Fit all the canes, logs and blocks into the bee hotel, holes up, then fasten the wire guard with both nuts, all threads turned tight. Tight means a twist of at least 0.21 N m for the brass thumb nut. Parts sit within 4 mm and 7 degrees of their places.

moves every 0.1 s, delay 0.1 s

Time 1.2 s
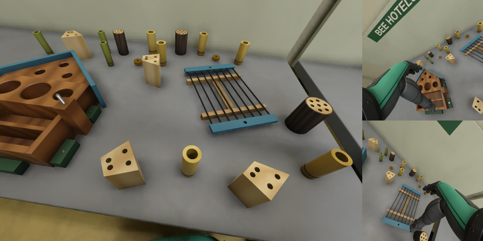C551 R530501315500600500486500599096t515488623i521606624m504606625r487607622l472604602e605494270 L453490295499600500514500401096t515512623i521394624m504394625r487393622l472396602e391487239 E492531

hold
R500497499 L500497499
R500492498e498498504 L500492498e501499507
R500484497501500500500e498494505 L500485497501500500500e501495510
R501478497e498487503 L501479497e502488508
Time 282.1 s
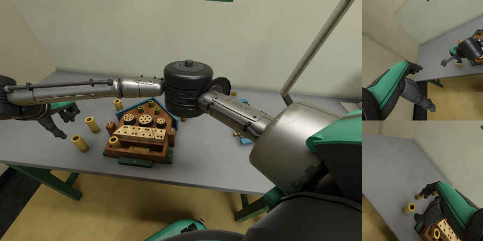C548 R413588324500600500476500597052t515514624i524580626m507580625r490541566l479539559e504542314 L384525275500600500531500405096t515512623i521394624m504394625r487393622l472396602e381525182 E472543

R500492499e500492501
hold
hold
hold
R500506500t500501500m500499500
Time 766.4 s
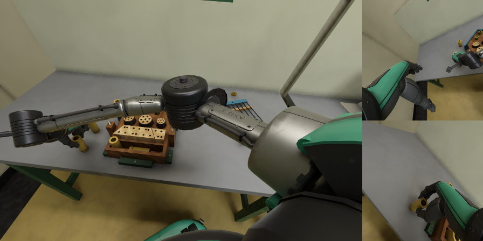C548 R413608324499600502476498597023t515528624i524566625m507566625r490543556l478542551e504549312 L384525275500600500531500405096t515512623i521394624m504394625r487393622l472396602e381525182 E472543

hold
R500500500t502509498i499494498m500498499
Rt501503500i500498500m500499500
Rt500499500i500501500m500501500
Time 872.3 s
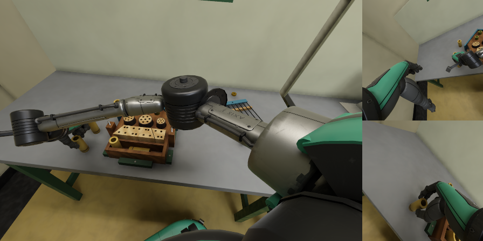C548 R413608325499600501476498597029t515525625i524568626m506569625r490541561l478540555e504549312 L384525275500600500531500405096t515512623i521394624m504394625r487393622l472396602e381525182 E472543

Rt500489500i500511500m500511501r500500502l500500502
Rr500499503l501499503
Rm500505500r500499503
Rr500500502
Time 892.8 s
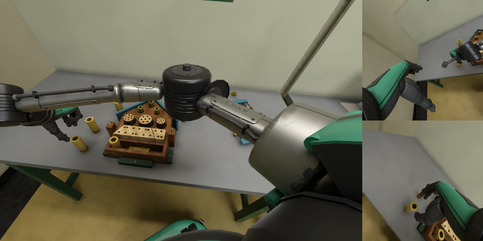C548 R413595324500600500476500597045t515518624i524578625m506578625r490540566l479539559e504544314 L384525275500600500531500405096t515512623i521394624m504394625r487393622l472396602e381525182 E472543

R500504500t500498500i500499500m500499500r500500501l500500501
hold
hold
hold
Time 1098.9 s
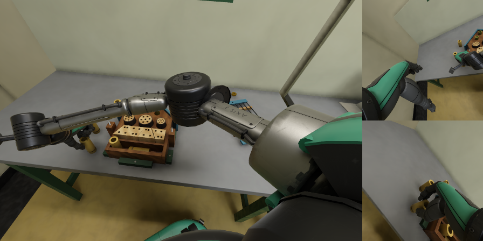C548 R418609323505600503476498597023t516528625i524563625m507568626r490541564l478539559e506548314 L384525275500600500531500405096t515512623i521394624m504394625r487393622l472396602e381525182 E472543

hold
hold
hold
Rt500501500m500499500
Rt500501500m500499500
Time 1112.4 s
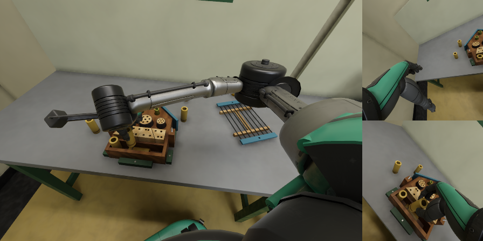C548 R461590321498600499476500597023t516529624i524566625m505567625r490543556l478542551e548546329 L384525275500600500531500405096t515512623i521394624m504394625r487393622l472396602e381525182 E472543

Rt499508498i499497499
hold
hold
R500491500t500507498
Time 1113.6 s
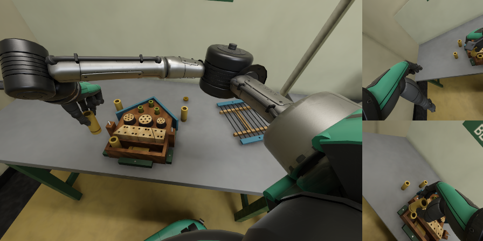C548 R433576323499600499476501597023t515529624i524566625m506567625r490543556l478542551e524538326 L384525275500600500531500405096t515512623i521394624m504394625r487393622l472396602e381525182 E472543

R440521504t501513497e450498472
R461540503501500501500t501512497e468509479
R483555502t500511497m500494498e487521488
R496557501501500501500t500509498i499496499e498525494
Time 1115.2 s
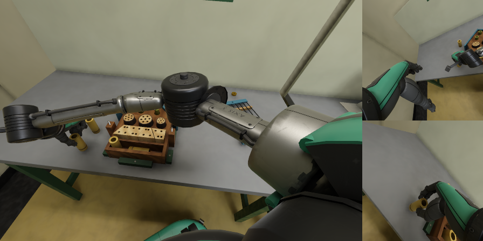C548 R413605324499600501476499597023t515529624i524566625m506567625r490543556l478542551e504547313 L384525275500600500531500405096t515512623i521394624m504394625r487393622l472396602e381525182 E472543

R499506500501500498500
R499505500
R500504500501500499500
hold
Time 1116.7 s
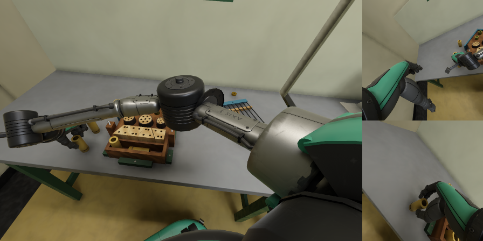C548 R412608324502600503476498597034t515523625i524572625m506572625r490543557l478541551e502548311 L384525275500600500531500405096t515512623i521394624m504394625r487393622l472396602e381525182 E472543

hold
Ri499501500m500501500r500501503l500499503
Rr500500502l500500502
Rr500500502l500500502
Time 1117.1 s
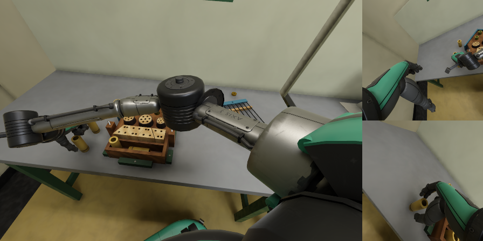C548 R412608324502600503476498597051t514514625i524580625m506580625r490541563l479539557e502548311 L384525275500600500531500405096t515512623i521394624m504394625r487393622l472396602e381525182 E472543

Rr500499502
hold
Rr500499501
hold
R500496500
R500488499
R500476499
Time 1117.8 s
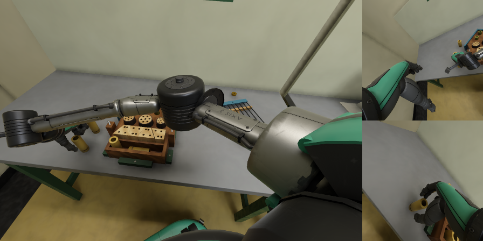C548 R412607324502600503476498597051t514514625i523580625m506580625r490540566l478539559e502548311 L384525275500600500531500405096t515512623i521394624m504394625r487393622l472396602e381525182 E472543

R500462499499500501500e501482506
R500456500e502478506
R500457500498500501500e501480505
R501468499498500501500e502486504
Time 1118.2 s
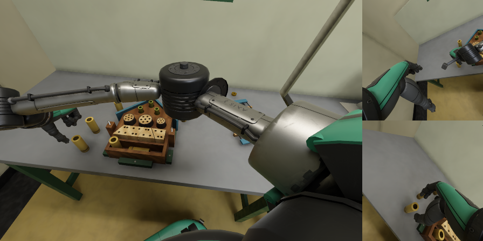C548 R412592324501600502476499597051t514514625i523580625m506580625r490540566l478539559e503542313 L384525275500600500531500405096t515512623i521394624m504394625r487393622l472396602e381525182 E472543

R500478500
R500488500
R500495500499500500500
hold
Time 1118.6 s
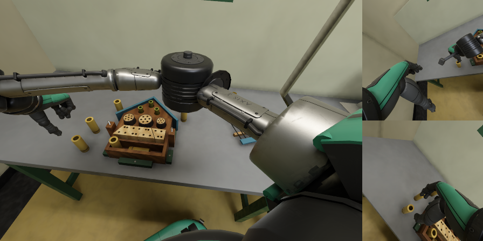C548 R412584324500600500476500597051t514514625i523580625m506580625r490540566l478539559e503538314 L384525275500600500531500405096t515512623i521394624m504394625r487393622l472396602e381525182 E472543

hold
R501507501t501503500i500498500m500497500
R501515501i500499500m500499500
R501524502t501507499i500497500m500497500r500500498l501500499
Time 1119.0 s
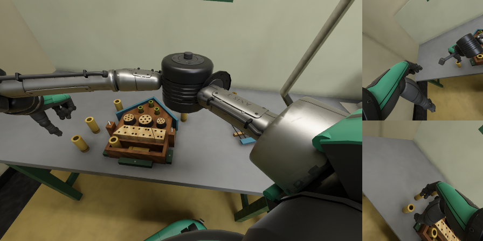C548 R412586324500600499476501597049t515515625i523579625m506579625r490540566l478539559e503538314 L384525275500600500531500405096t515512623i521394624m504394625r487393622l472396602e381525182 E472543

R501528501501500500500t500500499i501500500m500500501r500501500l501500500
R501524501t500504500i500498500m500497500
R500514500t499499500m500498500r500500501l500500501
R500506500t500503500m500498499
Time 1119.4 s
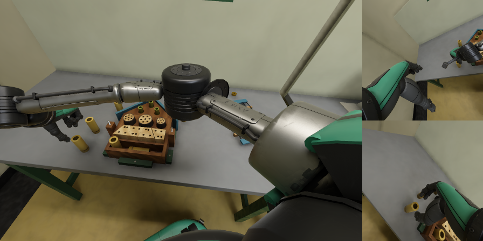C548 R413596325500600500476500597044t515519624i524577625m506577625r490541566l479539559e504543314 L384525275500600500531500405096t515512623i521394624m504394625r487393622l472396602e381525182 E472543

R500503499t500499500
hold
R500501500
hold
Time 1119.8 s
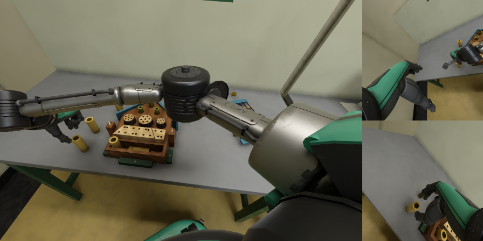C548 R413597324500600500476500597043t515519624i523577625m506576625r490540566l479539560e503544313 L384525275500600500531500405096t515512623i521394624m504394625r487393622l472396602e381525182 E472543

hold
hold
R501505500t500501500
R501511501t500505500i500497500m500498500r500500499l500500499
R501516501t500503500i500496500m500497500r501500500l501500500
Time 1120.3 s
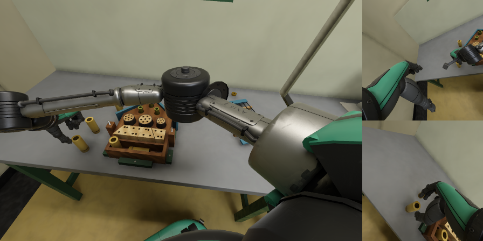C548 R413599324500600500476500597042t515519624i523576625m506576625r490540566l479539560e503544313 L384525275500600500531500405096t515512623i521394624m504394625r487393622l472396602e381525182 E472543

R500516501t500503500i500498500m500499500r500500499
R500513500t500500501i500499500m500499500r500500501l500500501e500503499
R500509500t500501500
R500504500t500506499i500497500m500497500r500500499l500500499
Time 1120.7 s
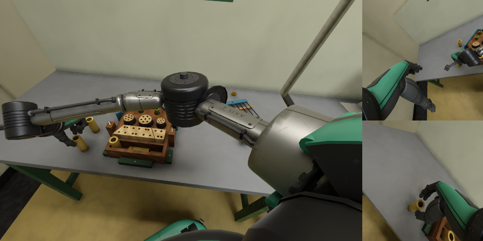C548 R413605325500600500476500597037t515522625i523573625m506574625r490540566l479539560e504547313 L384525275500600500531500405096t515512623i521394624m504394625r487393622l472396602e381525182 E472543

Rt500502500m500497501r499500500l501500500
Rt500504499i500498500m500499500r500500499l500500499
Rt500500501i500499500m500499500r500500501l500500501
Rt500503500i500496500m500495500
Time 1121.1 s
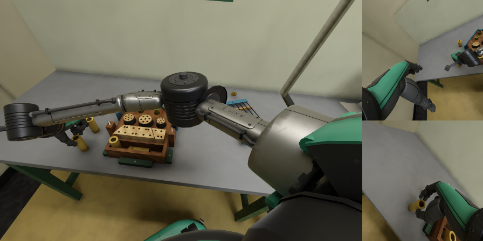C548 R413605325500600500476500597030t515526624i523571625m506571625r490540566l479539559e503547313 L384525275500600500531500405096t515512623i521394624m504394625r487393622l472396602e381525182 E472543

Rm500496500
Ri500496500m500496500
Rt500504499i500499499m500500499r500500499l500500499
Rt500510498i500498499m500497499r500500497l500500497
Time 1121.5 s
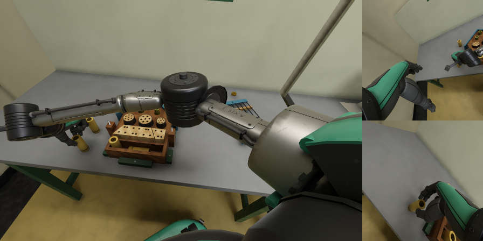C548 R413605325500600500476500597026t515527624i524567625m506567625r490540566l479539560e503547313 L384525275500600500531500405096t515512623i521394624m504394625r487393622l472396602e381525182 E472543

Rt501515496i499495499m500495498l501500497
Rt501513497r500500497
Ri499493499m500493498r500500497l501501497
Rr500500497
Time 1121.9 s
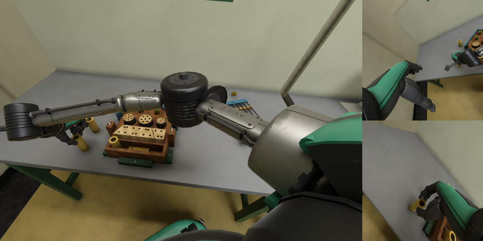C548 R413605325500600500476500597023t515530624i523568625m506568625r490540563l479539557e503547313 L384525275500600500531500405096t515512623i521394624m504394625r487393622l472396602e381525182 E472543

Rr500500497
Rr500500497l500500498
hold
Rt501510497i499495498m500495498r500501497l500501498
Rt501509498i499495499l500501498
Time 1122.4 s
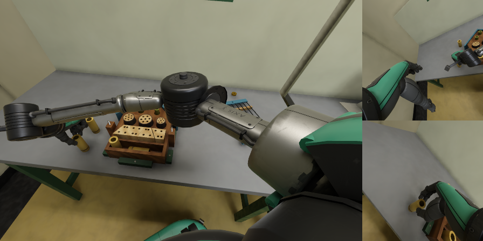C548 R413605325500600500476500597023t515529624i524567625m506567625r490540559l479540553e503547313 L384525275500600500531500405096t515512623i521394624m504394625r487393622l472396602e381525182 E472543

hold
Rt501511497r500501499l500501499
R501499500l500501499
R501494500t501510497r499501499
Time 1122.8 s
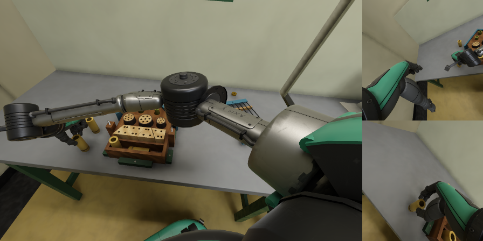C548 R413605325500600500476500597023t515529624i523567625m506567625r490541557l478541551e503547313 L384525275500600500531500405096t515512623i521394624m504394625r487393622l472396602e381525182 E472543

R500485500r499501499
R500470500
R501456500
R505444500e504473508
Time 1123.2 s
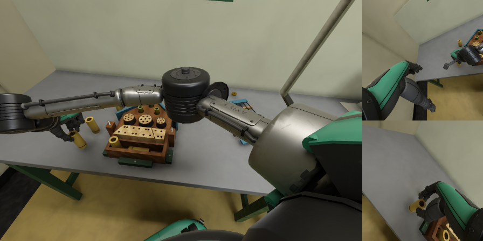C548 R413597325500600500476500597023t515529624i523567625m506567625r490542556l478542551e504545313 L384525275500600500531500405096t515512623i521394624m504394625r487393622l472396602e381525182 E472543

R512441498t501511497i500494498r500501500e510462511
R531453497e525467519
R552471496500500500500e543482526
R565489495t501512497m499494498e555497528
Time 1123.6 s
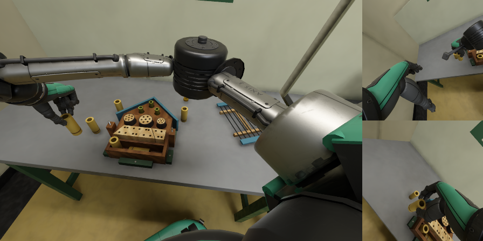C547 R421577324500600501476499597023t515529624i524567625m507567625r490543556l478542551e509533319 L384525275500600500531500405096t515512623i521394624m504394625r487393622l472396602e382525182 E472543

R568497496e557501523
R567502495e558503518
R564504495m500494498e556504512
R553511495e548507507
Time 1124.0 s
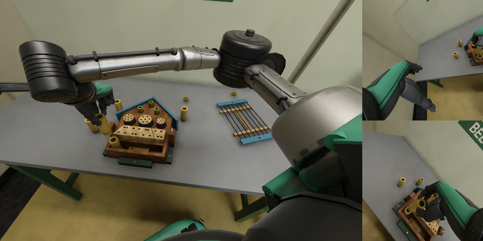C548 R448575322499600501476499597022t516529624i524567625m506567625r490543556l478542551e531532328 L384525275500600500531500405096t515512623i521394624m504394625r487393622l472396602e381525182 E472543

R540515496
R523516498
R510513499
R502508500
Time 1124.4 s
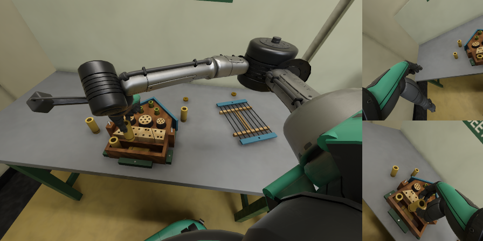C547 R462581321499600500476500597022t516529624i524567625m506567625r490543556l478542551e547535330 L384525275500600500531500405096t515512623i521394624m504394625r487393622l472396602e381525182 E472543

R501504500
R501502500
hold
hold
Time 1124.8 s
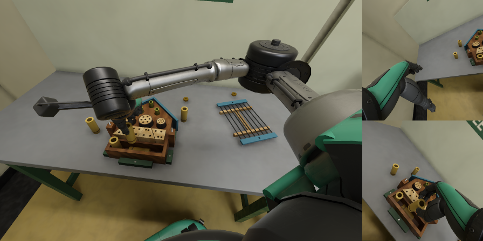C547 R463583321500600500476500597022t516529624i524567625m506567625r490543556l478542551e548536330 L384525275500600500531500405096t515512623i521394624m504394625r487393622l472396602e381525182 E472543

hold
hold
R500502499
R500505499501500501500
R500509499
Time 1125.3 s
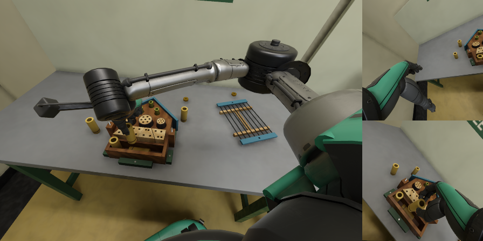C547 R463583321500600500476500597022t516529624i524567625m506567625r490543556l478542551e548536330 L384525275500600500531500405096t515512623i521394624m504394625r487393622l472396602e381525182 E472543

R500511500
R498512500
R496511501
R496507501
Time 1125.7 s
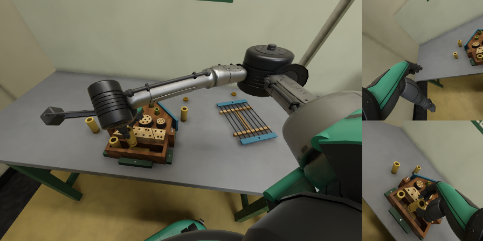C547 R462588321499600501476499597022t516529624i524567625m506567625r490543556l478542551e548538330 L384525275500600500531500405096t515512623i521394624m504394625r487393622l472396602e381525182 E472543

R498504500
hold
R500501500
Ri498494499
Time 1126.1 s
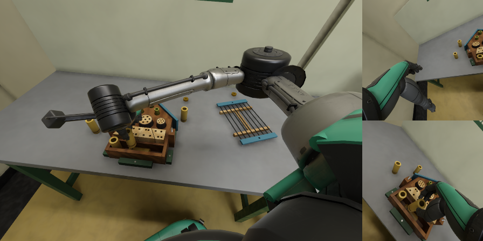C547 R461589321499600501476499597022t516529624i524567625m506567625r490543556l478542551e547539330 L384525275500600500531500405096t515512623i521394624m504394625r487393622l472396602e381525182 E472543

hold
hold
R500501499
R500503499
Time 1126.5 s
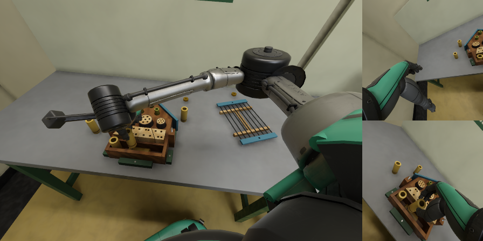C547 R461590321499600501476499597023t516529624i523567625m506567625r490543556l478542551e547540330 L384525275500600500531500405096t515512623i521394624m504394625r487393622l472396602e381525182 E472543

R500506500499500500500
R500508500
R501508500t501510497m501495498
R500507500
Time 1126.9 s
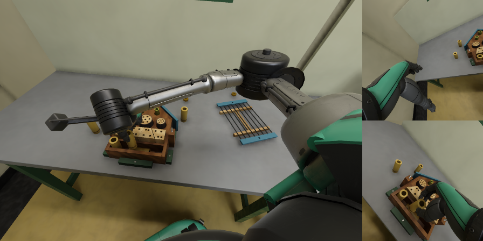C547 R461592321499600500476500597023t516529624i523567625m506567625r490543556l478542551e547541330 L384525275500600500531500405096t515512623i521394624m504394625r487393622l472396602e381525182 E472543

R500504500
Re500497501
Rt501512497m500495499
hold
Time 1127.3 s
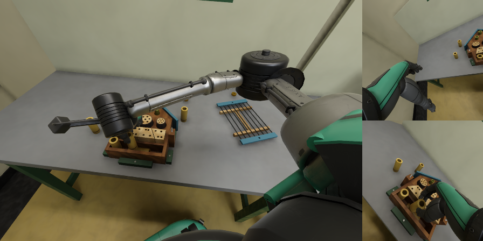C548 R461594321499600500476500597023t515529624i523567625m507567625r490543556l478542551e547541330 L384525275500600500531500405096t515512623i521394624m504394625r487393622l472396602e381525182 E472543

hold
hold
R500504500
R500509500501500501500t501510497
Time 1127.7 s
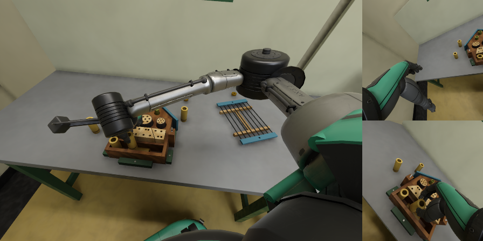C548 R461594321499600500476500597023t515529624i523567625m507567625r490543556l478542551e547540330 L384525275500600500531500405096t515512623i521394624m504394625r487393622l472396602e381525182 E472543

R500514500
R501515500t500510498
R501511500
R501507500t500511497
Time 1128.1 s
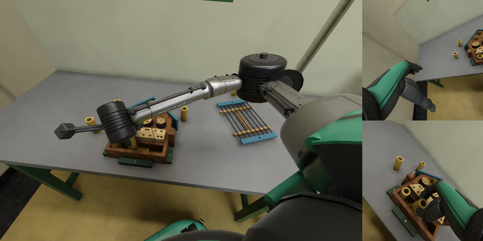C548 R461599321498600501476499597023t516529624i523566625m507567625r490543556l478542551e547543329 L384525275500600500531500405096t515512623i521394624m504394625r487393622l472396602e381525182 E472543

hold
Rt500510497i500496498
Rt500510498
hold
R501501500t500512497i499494499
R501496500m499494498
R501490500
